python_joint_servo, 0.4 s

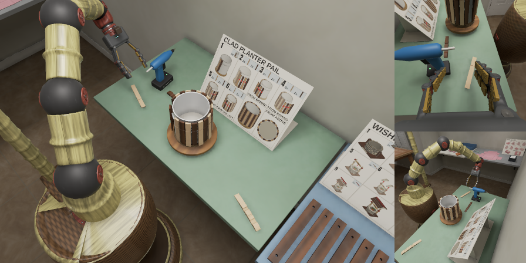R joints -50 41 12 72 -27 91 -31, 496 355 119, 0 -70 -71, -100 1 0, 80. Torso joints 130. Base. Camera 23 -472 1001, 40 38 -83, 69 -72 0
arm.servo_j([-0.865, 0.722, 0.218, 1.249, -0.468, 1.587, -0.546])
arm.gripper.move(0.080)
torso.move(0.130)
base.move(0.000, 0.000, 0.000)

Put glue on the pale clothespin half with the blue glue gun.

arm.servo_j([-0.867, 1.041, 0.094, 0.905, -0.700, 1.874, -0.721])
